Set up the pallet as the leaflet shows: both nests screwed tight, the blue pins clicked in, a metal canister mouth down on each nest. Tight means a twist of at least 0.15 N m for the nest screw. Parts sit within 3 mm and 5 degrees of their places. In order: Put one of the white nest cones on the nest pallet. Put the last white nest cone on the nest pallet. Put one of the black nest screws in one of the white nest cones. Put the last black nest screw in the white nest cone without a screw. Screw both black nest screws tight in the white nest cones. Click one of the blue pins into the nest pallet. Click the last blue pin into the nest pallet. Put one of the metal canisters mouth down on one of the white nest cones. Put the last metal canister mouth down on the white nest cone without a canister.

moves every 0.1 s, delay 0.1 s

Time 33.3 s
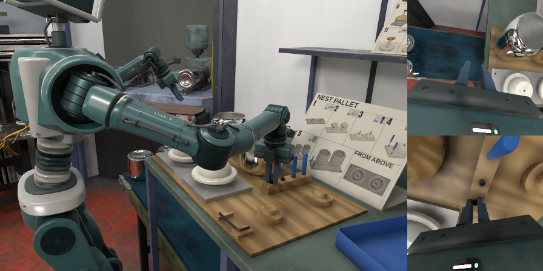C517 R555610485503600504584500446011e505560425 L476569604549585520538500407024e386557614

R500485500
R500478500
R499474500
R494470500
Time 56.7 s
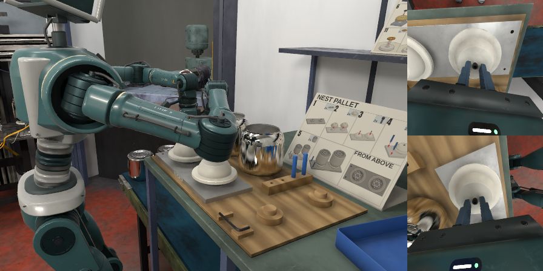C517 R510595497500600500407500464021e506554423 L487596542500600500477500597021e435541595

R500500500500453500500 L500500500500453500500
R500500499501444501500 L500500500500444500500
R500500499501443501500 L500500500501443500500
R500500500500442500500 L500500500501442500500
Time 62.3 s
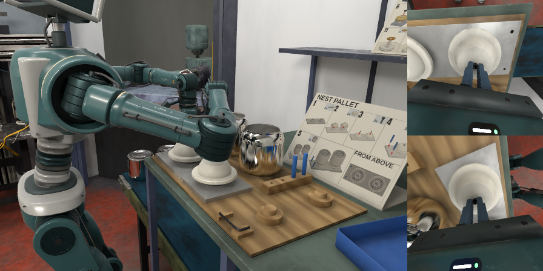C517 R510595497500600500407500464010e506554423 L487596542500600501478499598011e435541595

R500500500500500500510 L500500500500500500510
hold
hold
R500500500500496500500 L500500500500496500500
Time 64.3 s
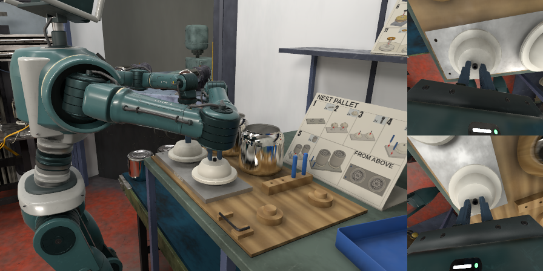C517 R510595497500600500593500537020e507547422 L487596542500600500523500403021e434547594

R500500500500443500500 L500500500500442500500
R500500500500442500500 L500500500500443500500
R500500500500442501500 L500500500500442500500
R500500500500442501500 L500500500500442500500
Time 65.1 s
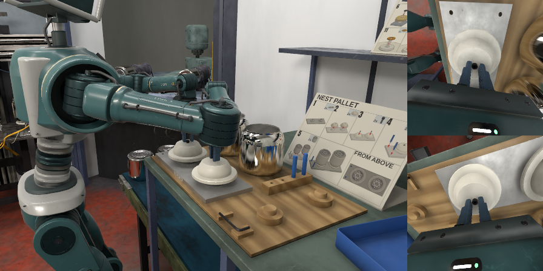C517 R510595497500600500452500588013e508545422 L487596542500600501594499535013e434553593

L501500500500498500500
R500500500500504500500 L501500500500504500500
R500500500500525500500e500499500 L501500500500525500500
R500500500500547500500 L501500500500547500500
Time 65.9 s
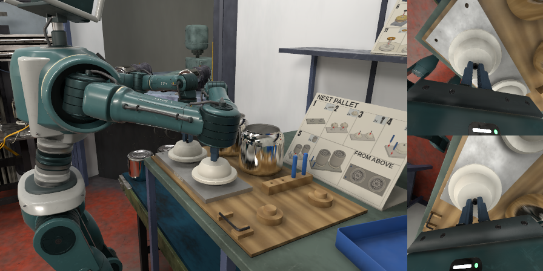C517 R510595497500600500537500593012e508546422 L487596542500600500587500451012e434550594

R500500500500558499500e500501499 L500500500500558499500
R500500500499558499500 L500500500500558499500
R500500500499558500500 L500500500500558500500
R500500500500557500500 L500500500500558500500
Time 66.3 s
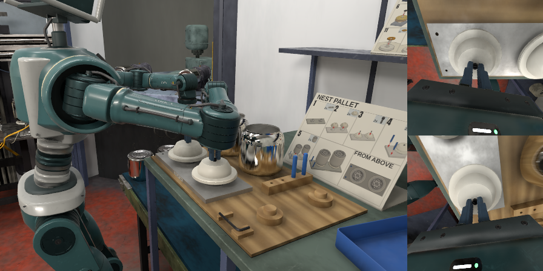C517 R510595497500600500596500529012e507547422 L487596542501600500516500401012e434548594

R500500500500558499500 L500500500499558500500
R500500500500558499500 L500500500499558501500
R500500500499558500500 L500500500500558500500
R500500500499558500500e500501501 L500500500500558500500
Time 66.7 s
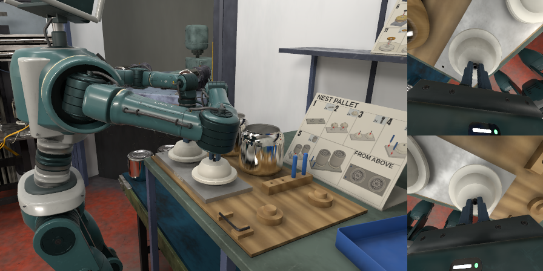C517 R510596497500600500583500444012e507549422 L487596542500600500433499426012e434545595

R500500500499558499500 L500500500500558500500
R500500500500557499500 L500500500499557500500
R500500500500557499500 L500500500499557500500
R500500500499558500500 L500500500500558500500
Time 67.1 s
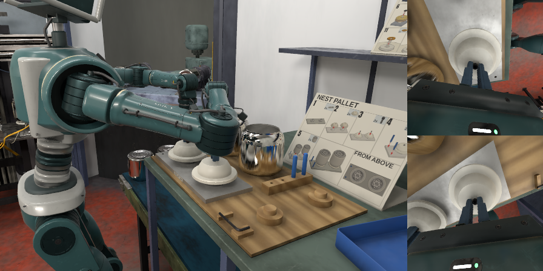C517 R510596497500600500510500400012e507550422 L487596542500600499400500505012e434544595

R500500500499558500500 L500500500500558500500
R500500500500558500500 L500500500500558500500
R500500501500558499500 L500500500500558500500
R500500501499554499514 L500500500500554500515
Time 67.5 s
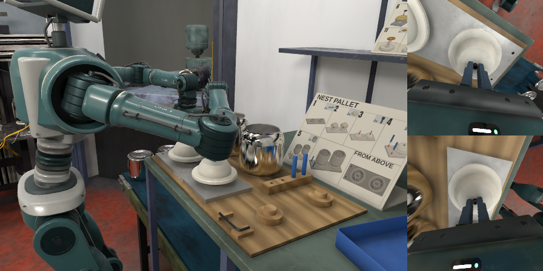C517 R510596497500600500428500430012e506553423 L487596542500600500441500581012e434542595

R500500501500533500509 L500500500500533500509
L500500501500511500500
R499500499500502500500
R499500499500496500500 L500500500500496500500
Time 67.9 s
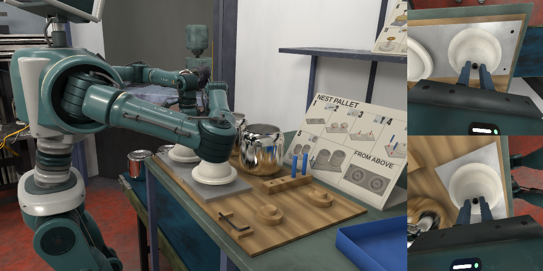C517 R510596497500600500407500464021e506555423 L487596542500600500478500597021e434541595

R500500500500475500500e502493499 L500500500500475500500
R500500500500453500500 L500500500500453500500
R501500500500444501500 L500500500500444500500
R500500500500442501500 L500500500500442500500
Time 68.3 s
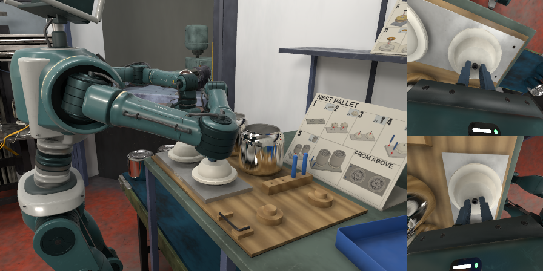C517 R510596497500600500434500425021e506552423 L487596542500600500435500576021e434542595

R500500500501443500500 L500501500500443500500
R500500500501442500500 L500500500500442500500
R500500500500442501500 L500500500500442500500
R500500500500442501500 L500500500500442500500
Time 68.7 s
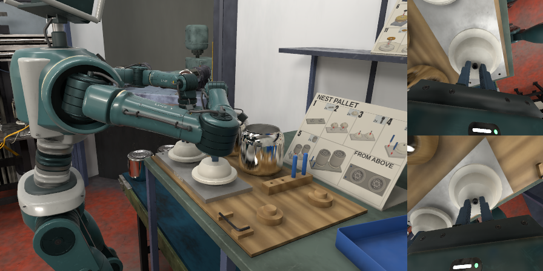C517 R510596497500600500516500401021e507551422 L487596542500600500400500498021e434544595

R500500500501442500500 L500500500500442500500
R500500500501442500500 L500500499501442500500
R500500500500443500500 L500500500501443500500e501500499
R500500500500443501500 L501500500500443500500
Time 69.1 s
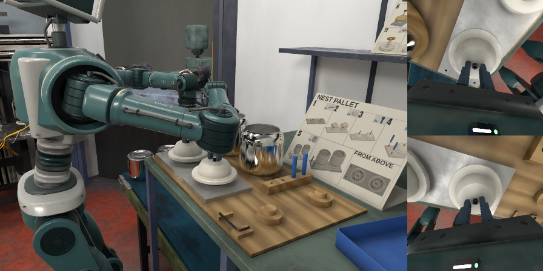C517 R510596497500600500587500451021e507549422 L487597542500600500439500421021e434546595

R500500500501442501500 L500500500500442500500
R500500500501442501500 L500500500500442500500
R500500500500442500500 L500500500500442500500
R500500500500442500500 L500500500500442500500
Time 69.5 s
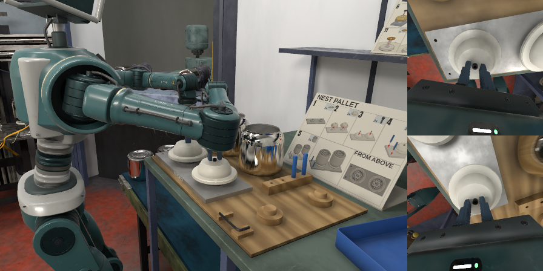C517 R510596497500600500593500536021e507548422 L487596542501600499523499403021e434547594

R500500500501442501500e501492498 L500500500501442500500
R500500500501442501500 L500500500501443500500
R500500500500443500500 L500500500500443500500
R500500500500443500500 L500500500500442500500
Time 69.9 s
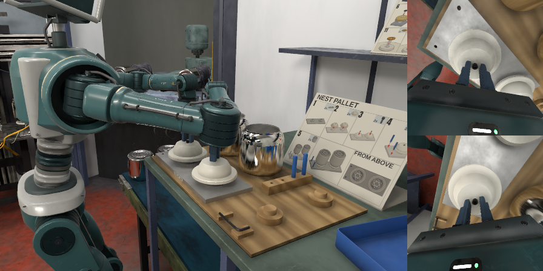C517 R510596497500600500530500595021e508545422 L487597542501600500590500456021e434549594

R500499500500442501500 L500500500500442500500
R500500500500446501500 L500500500500447500500
R500500500500467500500 L500500499500467500500
R500500500500489500500 L500500500500489500500
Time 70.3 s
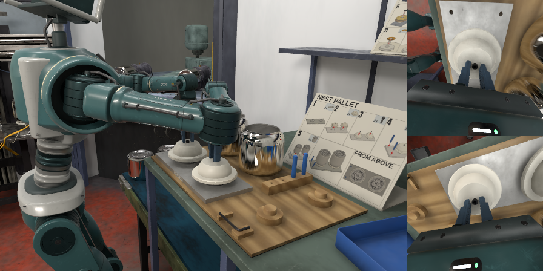C517 R510596497500600500452500588021e508544422 L487596542501600500594499535021e433552593

hold
hold
R500500500500501500479 L500500500500500500479
hold
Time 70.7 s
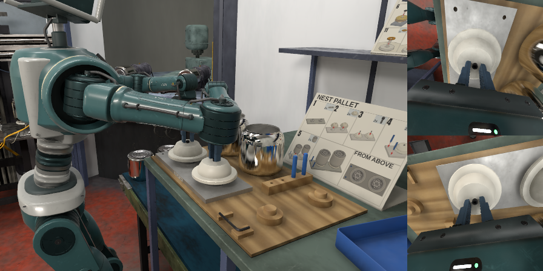C517 R510596497500600500448500585021e508544422 L487596542501600500592499539021e433553593

hold
hold
R500500500500504500500 L501500500500504500500
R500500500500524500500 L501500500500525500500
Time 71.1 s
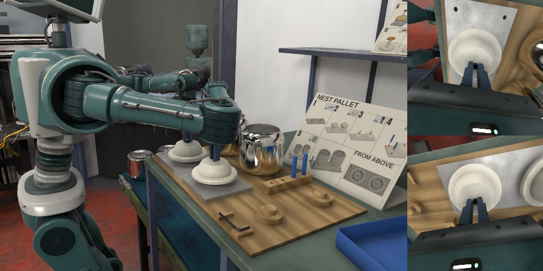C517 R510596497500600500449500586011e508544422 L487596542500600500592499539011e433553593

R500500500500546500500 L501500500500547500500
R500500500500556500500 L501500500500556500500
R500500500499557499500 L501500500500558500500
R500500500499558499500 L501500500500558500500
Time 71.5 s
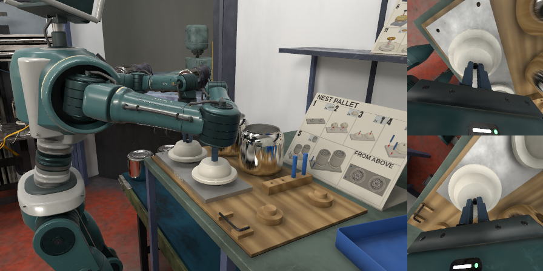C517 R510596497500600500516500599010e508545422 L487596542500600500596500471011e434551594

R500500500500558499500 L501500500499558500500
R500500500500558500500 L501500500499558500500
R500500500500558500500e500499500 L501500500500559499500
R500500500499558499500 L501500500500559499500
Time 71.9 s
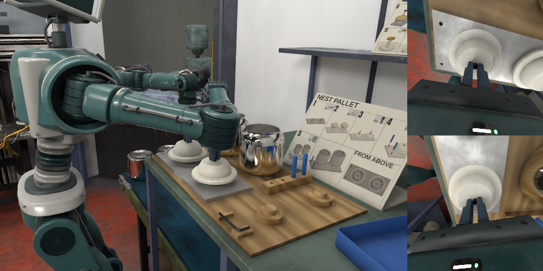C517 R510596497500600500587500550010e507547422 L487596542500600500538500407011e434548594

R500500500499558499500 L501500500499558500500
R500500500500557500500 L501500500499558500500
R500500500500557500500 L501500500499558500500
R500500500500558499500 L500500500499558500500
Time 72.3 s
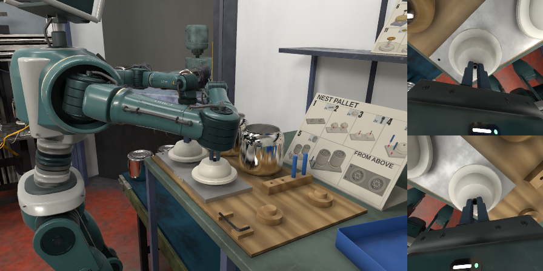C517 R510596497500600500593500464010e507548422 L487597542500600500451500413011e434546594

R500500500499558499500 L500500500499557500500
R500500500499558500500 L500501500499557500500
R500500500500557500500 L500501500499558500500
R500500500500557499500 L500501500500558500500
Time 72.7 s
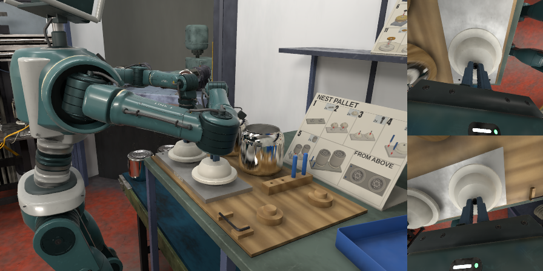C517 R510596497500600500531500405010e507550422 L487597542499600500402499482011e434544595

R500500500499558499500 L500501500500558500500
R500500500499558500500 L500501500499558500500
R500500500500558500500 L500501500499558500500
R500500500500558500500e499503501 L500501500500558500500
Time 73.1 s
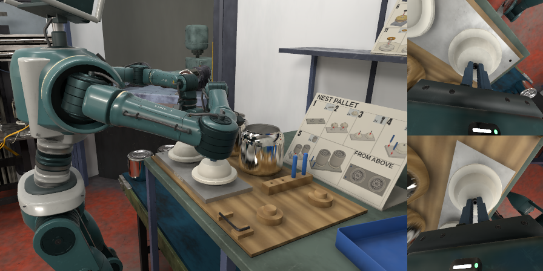C517 R510596497500600500446500416010e506552423 L487597542500600500424500566011e434542595

R500500501499554500515 L500501500500554500515
R500500501499533500510 L500501500500533500510
R500500500500511500500
hold
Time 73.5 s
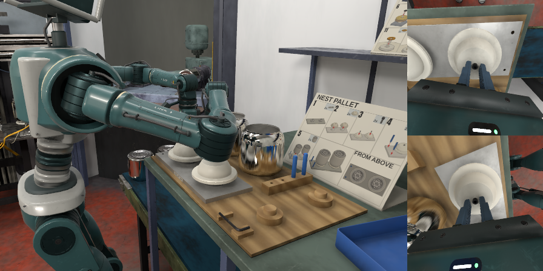C517 R510596497500600500407500464020e506554423 L487597542500600500478500597021e434541595

R499500500500496500500 L500499500500496500500
R499500500500475500500 L500499500500476500500
R500499500500453500500 L500499500500453500500
R501499500500444500500 L500499500500444500500
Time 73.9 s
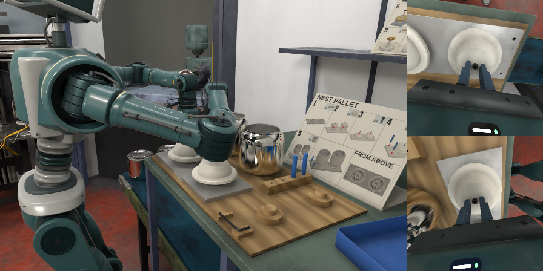C517 R510596497500600500419500441020e506554423 L487597542500600500453500588021e434541595

R501500500500442501500 L500499500500442500500
R500500500501442501500 L500500500500442500500
R500500500501442501500 L500500500501442500500
R500500500500442500500 L500500500501442500500
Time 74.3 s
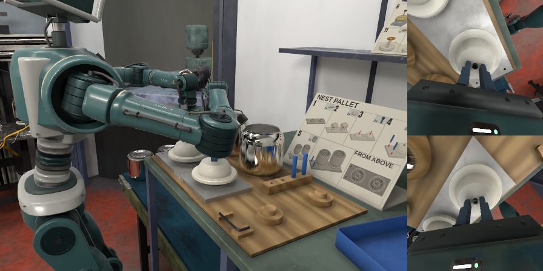C517 R510596497500600500495500400020e507552423 L487596542500600500402500520021e434543595

R500500500501443500500 L501500500500442500500
R499500500501442501500 L500500500500442500500
R500500500500442500500e502491499 L500500500500443500500
R501500500501442500500 L500500500500442500500
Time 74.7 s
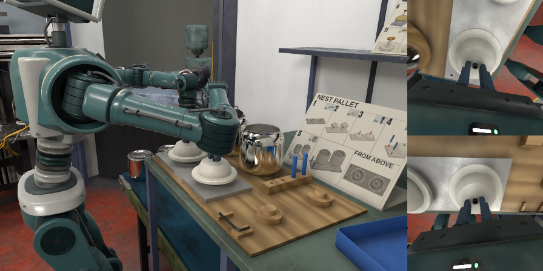C517 R510596497500600500574500433020e507550422 L487596542500600500423499436021e434545595

R500500499500442501500 L500500501501442500500
R500500500500442501500 L500500500501442500500
R500500501501443501500 L500500499500442500500e500500500
R500500500501443500500 L500500500500443500500
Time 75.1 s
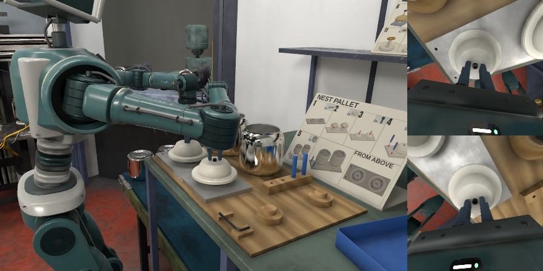C517 R510596497500600500599500515020e508547422 L487596542500600500501500400021e434547594

R500500499501442500500 L500500500501443500500
R500500500500442501500 L500500500501442500500
R500500500500442501500 L500500500500442500500
R500500500501443500500 L500500500500443500500
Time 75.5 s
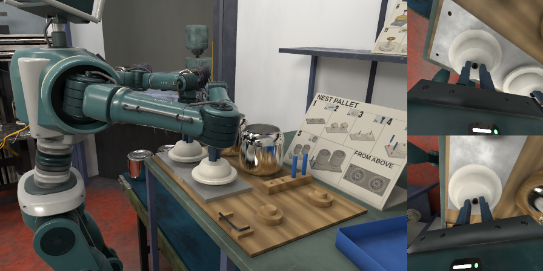C517 R510596497500600500551500586020e508546422 L487596542500600500578500438021e434548594

R500500500501442500500 L500500500500442500500
R500500500500442500500 L500500500500442500500
R500500500500447501479 L500500500501447500479
R500500500500467501500 L500500500501467500500
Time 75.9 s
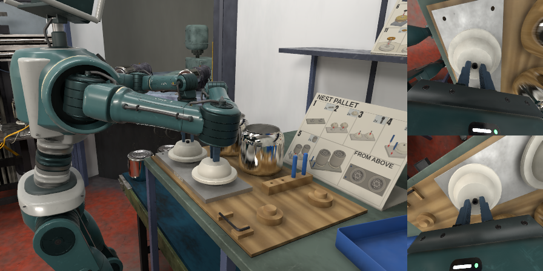C517 R510596497500600500465500594020e508545422 L487596542501600500598499521020e434551594

R500500500500489500500 L500500499500489500500
hold
hold
hold
R500500500500518500500 L501500500499518500500
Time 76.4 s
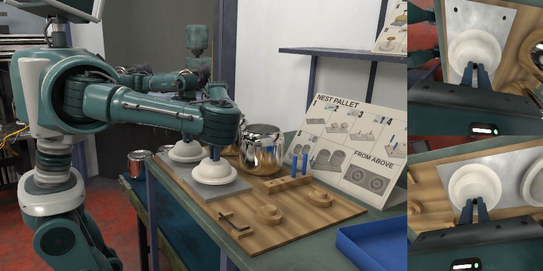C517 R510596497500600500448500586012e508545422 L487596542500600501592499539012e434552593

R500500500500536500500 L501500500499536500500
R500500500500541500500e500499501 L501500500500541500500
R500500500499541499500 L501500500500542500500
R500500500499541499500 L501500500500542500500
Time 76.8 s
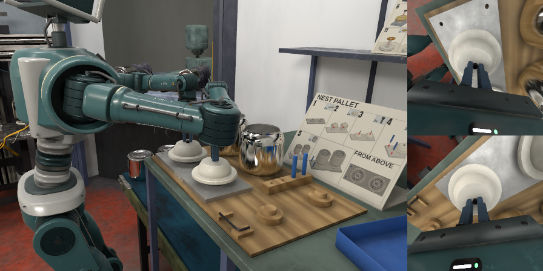C517 R510596497500600501496499600012e508545421 L487596542500600500600500490012e434550594

R500500500500542500500 L501500500500543500500
R500500500500542500500 L501500500500542500500
R500500500500542500500 L500500500499542500500
R500500500500541500500 L500500500499542500500
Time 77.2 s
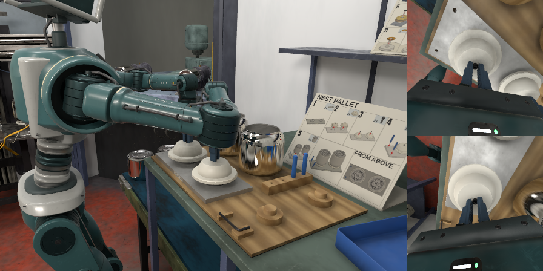C517 R510596497500600500557500582012e508546422 L487596542500600500574500432012e434548594

R500500500499542500500 L500500500500542500500
R500500500499542500500 L500500500500542500500
R500500500500541499500 L500500500500542500500
R500500500500541499500 L500500500500541500500
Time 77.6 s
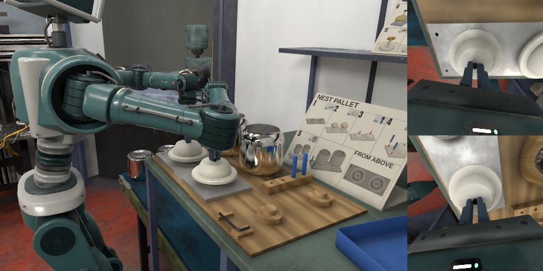C517 R510596497500600500595500532011e507547422 L487596542500600500518500402011e434547594

R500500500499542500500 L500500500499541500500
R500500500499542500500e500500500 L500500500499542500500
R500500500500500500500 L500500500500500500500
hold
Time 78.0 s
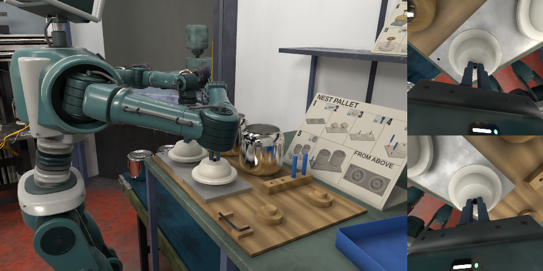C517 R510596497500600500598500478011e507548422 L487596542500600500464500407011e434545595

hold
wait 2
R500500500500503500500
R500500500500515500500
R500500500500526500500
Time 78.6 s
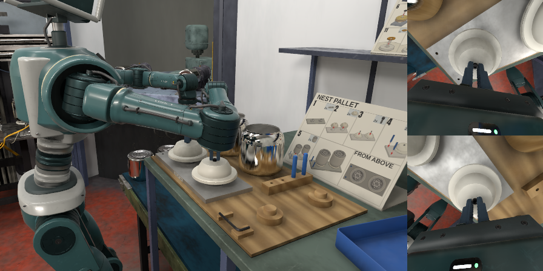C517 R510596497500600500600500492011e507548422 L487596542500600500479500402011e434545594

R500500500500493500500
hold
hold
hold
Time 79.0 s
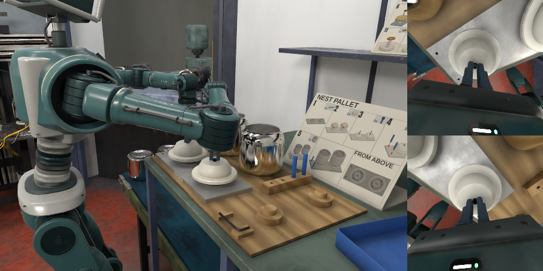C517 R510596497500600500599499490011e507548422 L487596542500600500479500402011e434545594

hold
R500500500500505500500 L500500500500505500500
R500500500500510500500 L500500500500509500500
R500500500500508500500 L500500500500507500500
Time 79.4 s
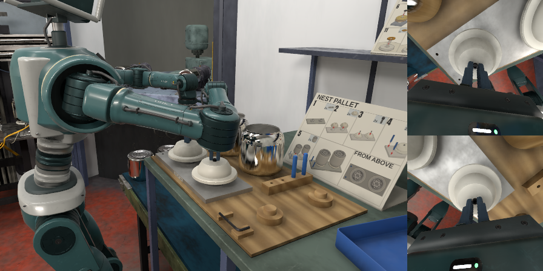C517 R510596497501600500599499485011e507548422 L487596542500600500475500403011e434545594

hold
hold
R500500500500514500500
R500500500500526500514 L500500500500501500514
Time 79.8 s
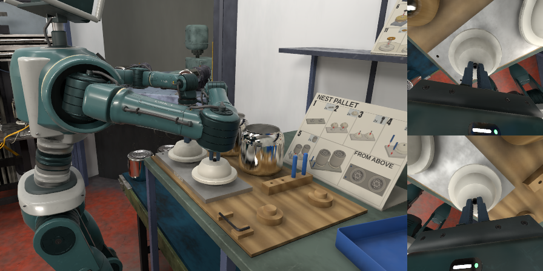C517 R510596497501600500598499478011e507548422 L487596542500600500471500404011e434545594

R500500500500519500510 L500500500500501500511
hold
R500500500500501500500
R500499500 L500499500
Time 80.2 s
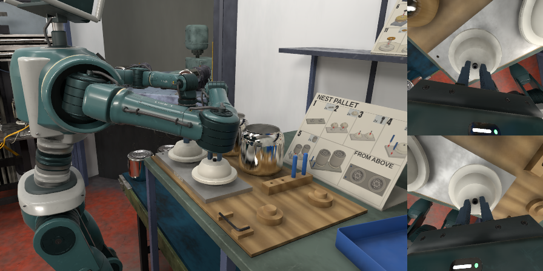C517 R510596497500600500590500457021e507549422 L487596542500600500470500405022e434545594

R501492500 L499491502500499500500
R505484499500502500510 L498483506500497500540
R519481495500507500500 L494479520500489500540
R534481490500513500500 L488478534500480500540
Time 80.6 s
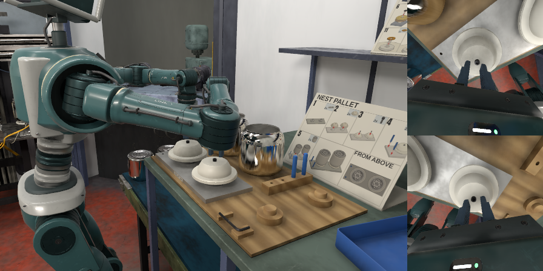C517 R512591496500600500589500454029e507547422 L486591544500600500474500403028e434543595

R543483487500517499500 L484479545500475500540
R548486487501519498500 L483481550500472500540
R549490489508519492500 L483481552500471501540
R547493491514518484500 L483481551500471501540
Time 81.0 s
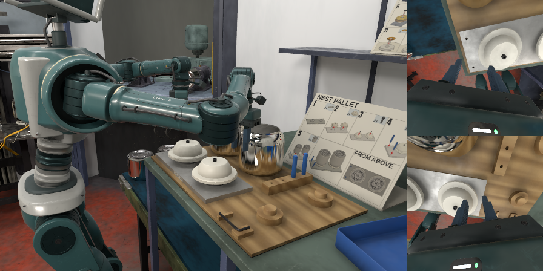C517 R532584491503600502574499432031e507543420 L479582565501600499514499401064e421539606

R544495493519516478500 L482482550500471500540
R541497497520514476500 L483483549499472498533
R539505502515509482500 L486484548496472490500
R538512507508505490500 L489486547493471482500
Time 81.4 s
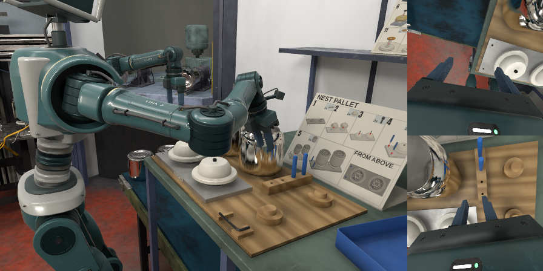C517 R551582488536590524556500417031e503545408 L471574587505600498555496417100e404536614

R538517511503502495500 L491487547491471476500
R537519512501500498500 L492487545491471474500
R530518510e507503521 L493487538493476477500
R521513507 L495490529495483482500
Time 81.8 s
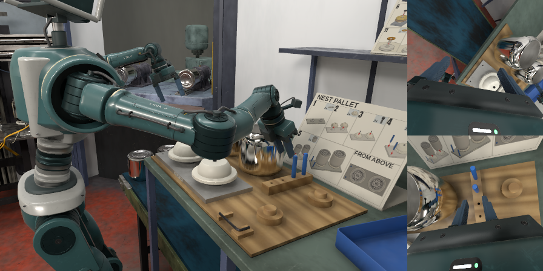C517 R568589492542587527553500415031e504548413 L467568608542591495578462451110e376537618

R511506504 L497495516497491490500
R503502502 L499498504499497497500
L500500500
hold
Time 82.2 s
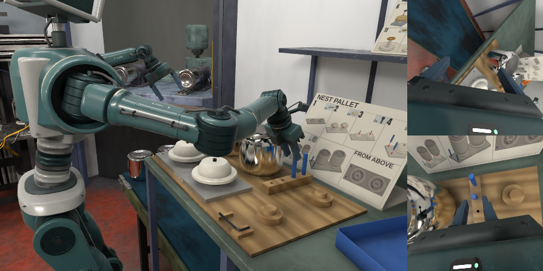C517 R572592493542587527553500415031e506549417 L466565613554584498577450462110e364536616

R500501500
R503507502
R506513504
R507517506
R507518506
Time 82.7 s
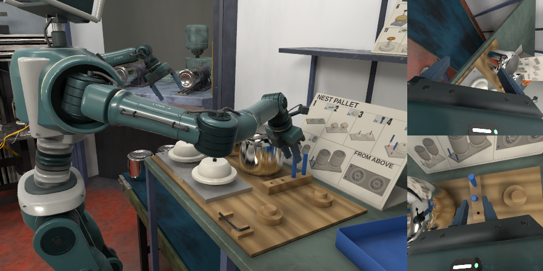C517 R574595494542587527553500415031e506550419 L466565614553585498578450461110e364536616

R506516505
R505511503
R503506502
hold
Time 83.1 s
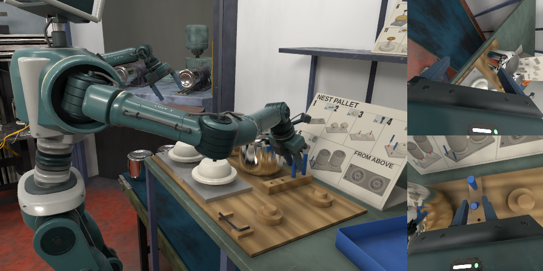C517 R576601496542587527553500415031e506553423 L466566614553585498578450461110e364536616

hold
R500499500500500500468
hold
hold
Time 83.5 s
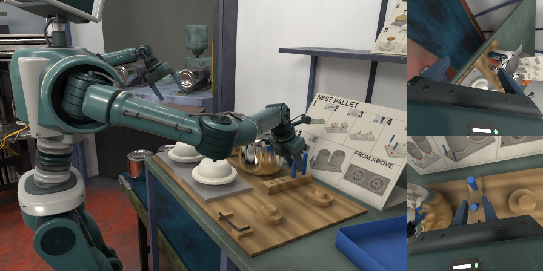C517 R577602496542587527553500415029e506553423 L466565614553585498578450461110e364536616

hold
hold
hold
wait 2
R500493500
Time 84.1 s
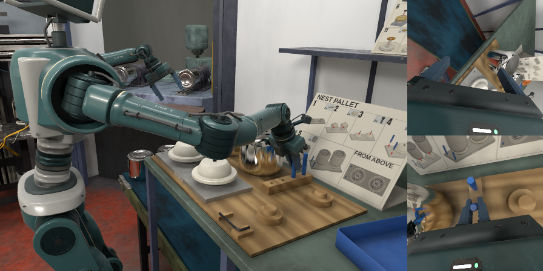C517 R577602496542587527553500415013e506553423 L466566614553585498578450461110e364536616

R500485500
R498477499
R495472498
R486467495500499500500
